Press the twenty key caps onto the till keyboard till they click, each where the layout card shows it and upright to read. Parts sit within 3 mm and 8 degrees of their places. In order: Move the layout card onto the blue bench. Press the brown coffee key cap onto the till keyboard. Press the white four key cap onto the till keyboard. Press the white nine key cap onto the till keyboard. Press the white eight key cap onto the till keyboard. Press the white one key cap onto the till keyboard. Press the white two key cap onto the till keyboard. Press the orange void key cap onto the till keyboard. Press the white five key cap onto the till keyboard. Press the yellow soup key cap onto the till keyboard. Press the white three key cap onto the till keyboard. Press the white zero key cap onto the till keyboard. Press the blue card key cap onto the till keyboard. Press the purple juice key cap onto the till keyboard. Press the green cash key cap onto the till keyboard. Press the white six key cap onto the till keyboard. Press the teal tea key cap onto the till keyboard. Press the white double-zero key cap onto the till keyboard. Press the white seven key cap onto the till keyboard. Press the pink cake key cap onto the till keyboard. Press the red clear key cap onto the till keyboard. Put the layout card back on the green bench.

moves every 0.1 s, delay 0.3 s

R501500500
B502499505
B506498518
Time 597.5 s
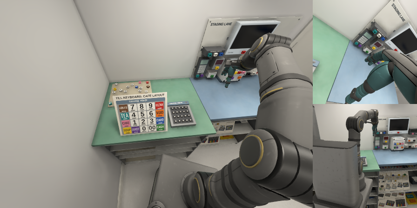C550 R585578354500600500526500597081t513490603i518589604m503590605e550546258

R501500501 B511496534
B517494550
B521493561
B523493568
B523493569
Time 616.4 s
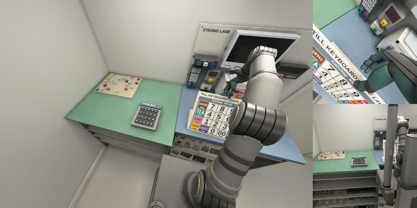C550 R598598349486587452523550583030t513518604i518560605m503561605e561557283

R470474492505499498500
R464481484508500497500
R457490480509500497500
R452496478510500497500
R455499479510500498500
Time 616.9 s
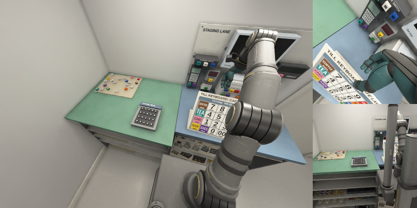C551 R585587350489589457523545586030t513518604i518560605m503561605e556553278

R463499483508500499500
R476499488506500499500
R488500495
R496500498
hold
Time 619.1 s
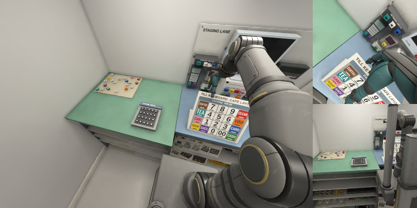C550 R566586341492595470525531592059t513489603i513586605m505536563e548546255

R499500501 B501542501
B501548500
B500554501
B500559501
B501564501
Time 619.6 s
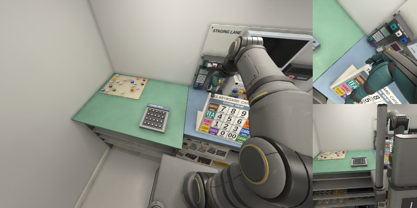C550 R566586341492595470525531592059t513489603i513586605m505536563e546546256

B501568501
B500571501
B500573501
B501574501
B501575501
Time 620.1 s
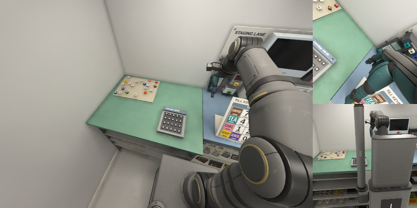C550 R566586341492595470525531592059t513489603i513586605m505536563e545546256

B501575501
B500575501
B500573501
B501570501
B501567501
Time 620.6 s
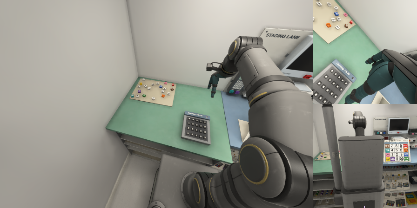C550 R566586341492595470525531592059t513489603i513586605m505536563e545546256

B500563501
B500558501
B501553501
B501548501
B500541501
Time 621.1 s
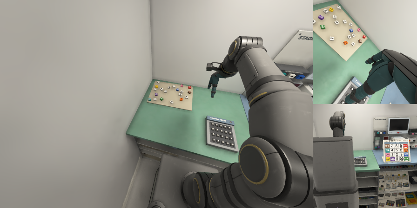C550 R566586341493595470525531592059t513489603i513586605m505536563e546546256

B500534500
B500527500
B500520500
B500512500
hold
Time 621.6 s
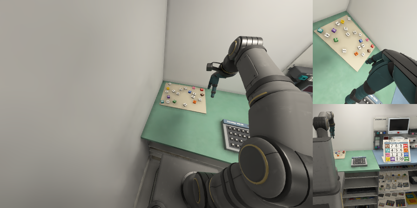C550 R566586341493595470525531592059t513489603i513586605m505536563e548546255

hold
hold
hold
hold
hold
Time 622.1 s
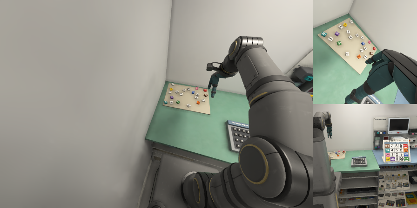C550 R566586341492595470525531592059t513489603i513586605m505536563e548546255

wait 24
R505505506501502500500t500508501i500496500
R509512512502505501500t500514501i500491500
R517523522504509501500t500515501i500489500
R522531529505512502500t500513500
R528538536507515502500t500513500i500492499
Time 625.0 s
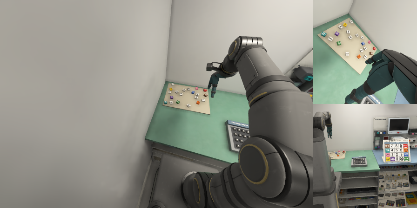C550 R567587342492595471526530592053t513494604i513583606m505536563e549546256

R531542541508517501500t500511500i500489500
R533545543509518501500t500505500i500493500
R533545544509518500500t500502500i500495500
R533546544509519500500t500502500i500497500
R532546544509519499500i500496500
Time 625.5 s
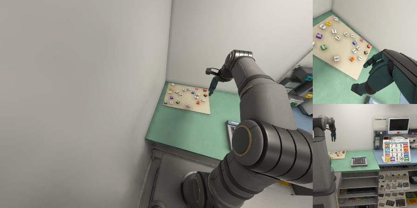C550 R579604359484597483546522586024t513514604i513565605m505536563e551549269

R532546543509519499500t501513498i501486498m500500498
R532546543510519498500t500503500i500497500m500501500
R532546544510519498500t500498500i500503500m500500501
R531545544509519497500i499507501m500500501
R528542541508518497500
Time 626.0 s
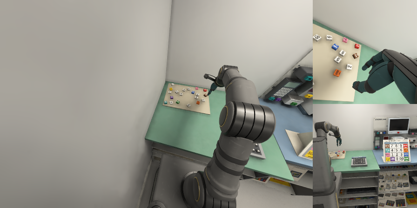C550 R591623377482598499567513573013t513521604i513556605m505536561e555559287

R525538537508516497500
R520530529507513497500
R515522521505509498500
R508512512503505499500
hold
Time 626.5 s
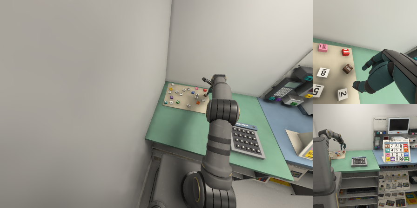C551 R604641395487598514585503553020t513516604i513562606m505537563e557578304

hold
hold
R493506505
R488512510
R488515510500500499500
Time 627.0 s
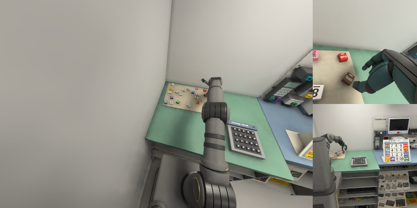C551 R607646399490598518588500548020t513516604i513562606m505537563e558583307

R494513505
R498511501
R500509499
R501506500
hold
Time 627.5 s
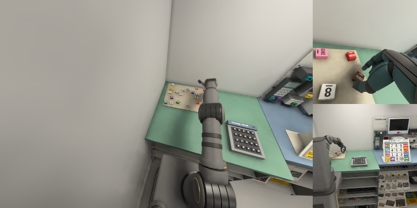C551 R604651402491598518588500548020t513516604i513562606m505537563e556587309

hold
hold
R500500500t500503500i500496500
Rt500508500i500491500
Rt500512500i501488500
Rt500510500i500493499
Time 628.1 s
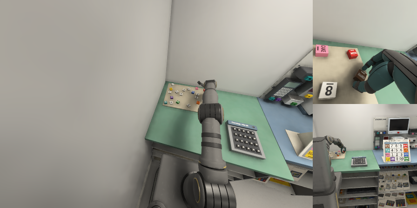C551 R604653402491598518588500547020t513517604i513562606m505537563e556588309

R501496499t500499500i500497499
R501491499t501510496i502486495m500500499
R500484499t502523491i504475490m500500497
R500479498500501500500t504532485i506469484
R502474492500507500500m500500497
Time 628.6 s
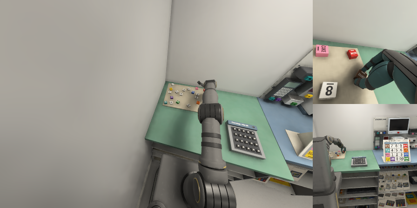C551 R604652402491598518588499548010t513523605i513553605m505537562e556587309

R504472484500514501500t505532486m500500497
R506474471500524501500
R509479459500534500500m500500497
R511487449500543500500
R513494443499548500500
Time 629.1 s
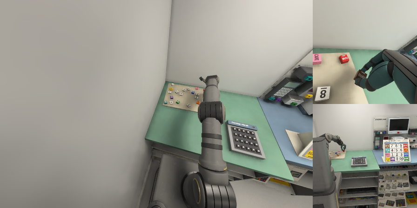C551 R605641397493598520594500534008t512524604i513552605m505537558e552581306

R514498440499551500500t505532485m500500498
R514500439499552500500
R514500439499553500500
R514501439499553500500m500501498
R514501440499553500500
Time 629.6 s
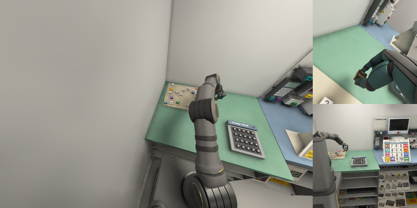C551 R611638373507598521593501464008t512524604i513552605m505537555e542577304

R514501440499552500500
R515500440499552501500
R515500441499551501500
R515501445499549501500
R513503451499544501500
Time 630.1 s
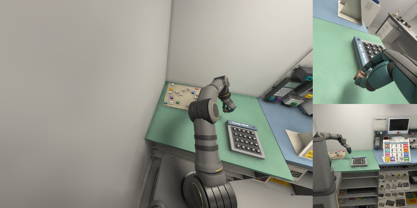C551 R617638346520598509538501408008t513524604i513552605m505538553e546579305

R510505461499535501500
R507507471499525500500
R504509484500514500500
R502510493500506500500
R501508498
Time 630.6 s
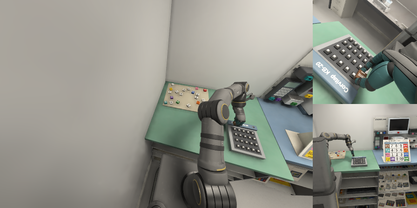C550 R622640325521598496477501403008t513524604i513552605m505538553e555580306

hold
hold
hold
R502500501499500500500
R504501501498501501500
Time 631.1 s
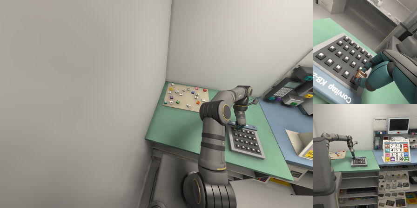C550 R623642323521598495472501404008t513524604i513552605m505538553e556581306

R504504500
R502507500
R501509500
R500509500
R500509500
R500509500t506532485
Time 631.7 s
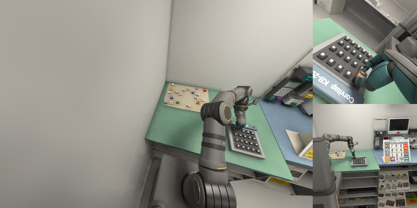C550 R624644323520598493471499404008t513524604i513552605m505538553e558584307

R500509500
R500509500
hold
R501508500
hold
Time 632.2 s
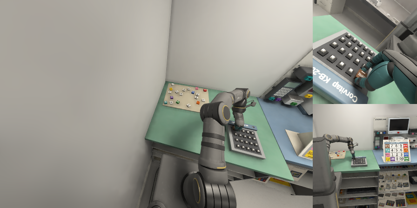C550 R624647323520598493471499404008t514524604i513552605m505538553e558585307

hold
R501503501t501517494i502484494
R501499501t501500500i500499500
R501498501t500499500i500501500
R501498500t500498500i500501500
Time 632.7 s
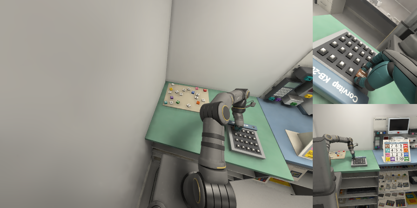C550 R624648323520598493471499404008t515524604i513552605m505538553e558585308

R500494500t500498500i500501500
R500489500t501498500i501501500
R500483500t500497500i501504500m500499504
R499480501500499500500t499498500i500504500m500500505
R493480504500495499500t498499500i499502500m500500505
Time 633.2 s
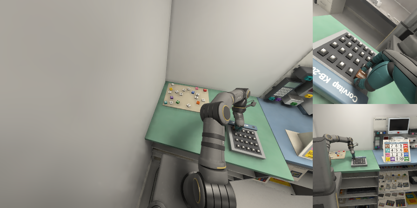C551 R623646323520598493471499404012t515522604i513556606m505538553e558584307

R484483509500489498500m500500505
R470490516500480496500m500500502
R457495522499472495500m500500502e446484491
R447499527500466493500m500500502
R441500530500461493500
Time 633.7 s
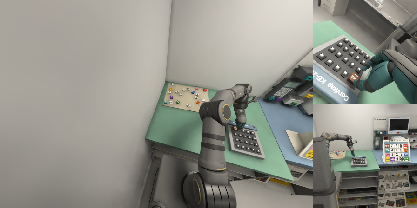C550 R618638326523597496483500401016t513520604i513559606m505537560e551578305

R439500532502459493500
R438500532502458493500m500500501
R438500532504459493500m500500501
R438501532504459493500
R439501532505459494500
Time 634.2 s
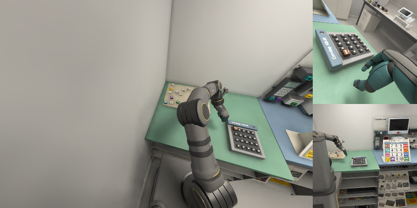C551 R596638339530595511535500406016t513520604i513559606m505537561e525570295

R440500532506458495500
R441500532507458497500
R441501533507458497500
R442508533508458498500
R442516533508459499500
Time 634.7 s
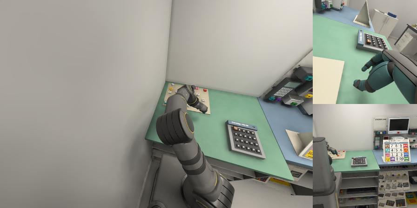C550 R568638354524590537585499447016t513520604i513559606m505537562e512565279

R446521531507461500500
R452521529507465501500
R463517523505472501500
R474513516504480502500
R487507509502489501500
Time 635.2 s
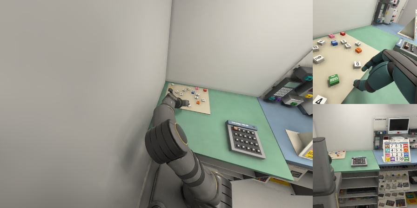C550 R541643369497585553600499507016t513520604i513559606m505537562e506566273

R496503504
hold
hold
hold
hold
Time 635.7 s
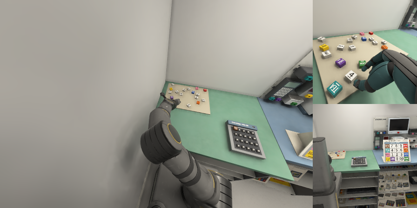C550 R532647375483582554595500530016t513520604i513559606m505537562e504568274

hold
R502499501
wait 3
R498504511t499497500i500503500
R495509521501501501500
R496512520
R498510511t500499500
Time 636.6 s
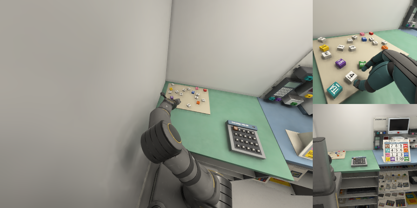C550 R532647375483582555595500530016t513520604i513559606m505537562e504569275

R500509502500500500500
R500508500
R501506500
hold
hold
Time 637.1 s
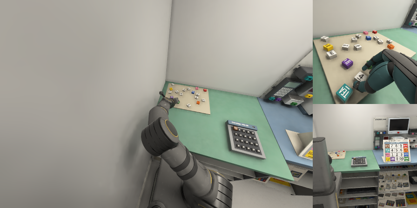C550 R530652381483582555596500529020t513517604i513562606m505537562e503574280

hold
R501500500t500505500i500493500
R501501500t500511500i501488500
Rt500511500i500491500
R501500500t500504500i500493499
R501496500t501509497i502487495m500500499
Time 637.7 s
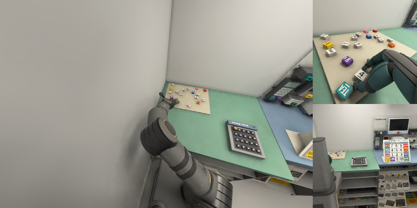C550 R530653381483582555596500529016t513519604i513558606m505537562e503574280

R501491500t502521491i504475489m500500497
R501484500t504532485i507469483
R502479499i504471484m500500497
R509474495500498500500i503470483m500500497
R519471488500495500500t507530486i505470484
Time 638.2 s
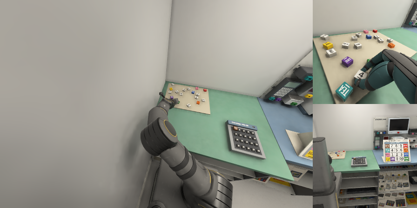C550 R530651381483582555596500529008t511524604i516552605m505537560e504572279

R534473479500490500500m500500497
R547478471500486500500
R558487463500483500500
R564494458500481500500m500500498
R567500455500480500500e553472489
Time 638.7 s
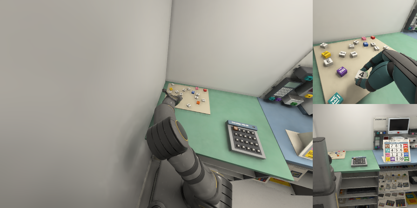C550 R538640376479582554593500537008t511524604i513552605m506537556e512561273

R568501455500480500500e560476491
R568501456500480500500t506531486m500501498e558483493
R567500456500480500500e546492501
R567500456499480500500e530502517
R567500456499480500500e522512535
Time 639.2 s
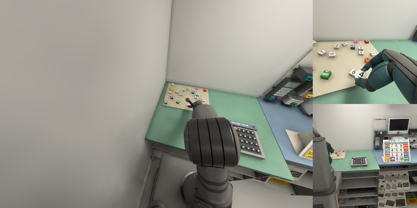C550 R569638355463582545576499565008t512524604i513552605m506537553e535549268

R567501456499480500500e526520547
R567501455499480500500e539527549
R567501455499479501500e552531543
R566501455499480501500e562535533
R563501458500481501500
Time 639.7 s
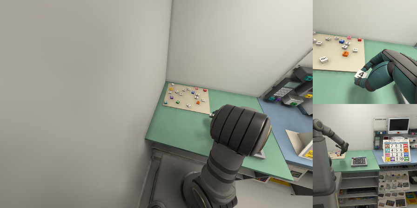C550 R595638337453582532555499583008t513524604i513552605m506538552e549554282

R556501462500483500500
R544505470500487500500
R531508479500491500500
R517510489
R507510495
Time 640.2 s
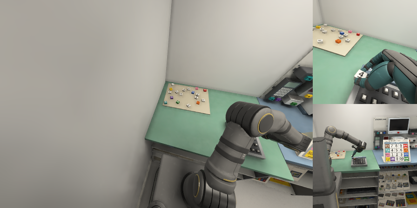C550 R622639318445582516528500596008t514524604i513552605m506538552e575569290

R502507499
hold
hold
hold
hold
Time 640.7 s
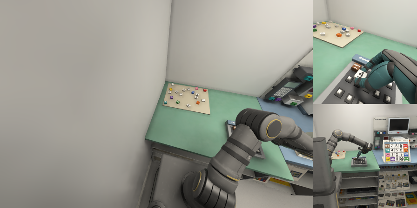C550 R628643313444582513522500597008t514524604i513552605m506538552e581574290

hold
R499500500
R498500500
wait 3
R499504501500497498500
R498509501500495497500
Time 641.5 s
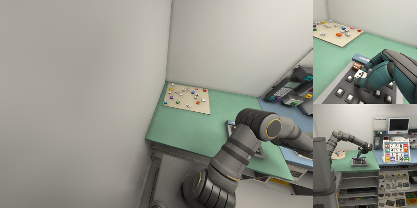C550 R628643313444582513523500597008t514524604i513552605m506538552e580573290

R498512501t503531486
R499511501
R500510501
R500509501
R500511501
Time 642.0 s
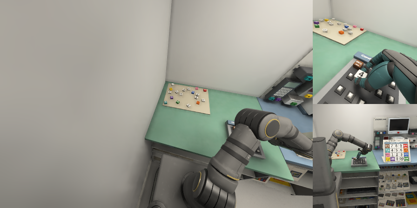C550 R627646314446583511518499598008t514524604i513552605m506538552e581575291

R500510501
R500510501
Rt500531486i506471485
hold
hold
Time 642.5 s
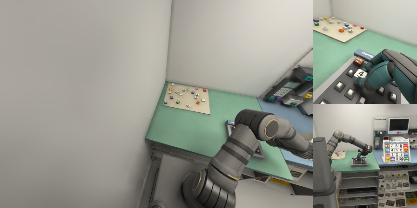C550 R628649314446583511518499598008t516523604i513551605m506538552e582576292

R499503501t500517495i503484494
R499500501t501500500i501500500
R499499501t500499500i500501500
R499498501t500499500i499502500
R499494501t500499500i499502500
R499489501t500499500i500502500
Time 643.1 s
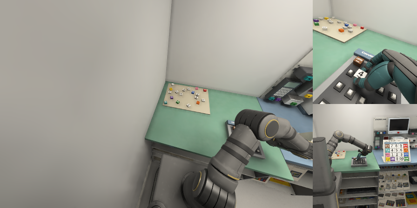C550 R628648314446583511518499598012t516521605i514553605m506538552e582576291

R500483500t500497499i500503500
R499480501
R494479507500503500500t499499500i500503500m500499504
R486482515500508500500t498501500m500499505e476483501
R475488526500515500500i500502500m500500505e462478503
